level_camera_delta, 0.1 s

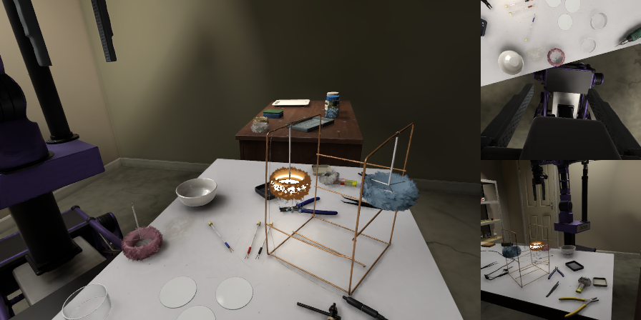R -238 -15 407, 0 100 0, -63 0 -78, 80. Camera 365, -3 38 92, 100 7 0

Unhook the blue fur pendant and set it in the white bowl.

hold
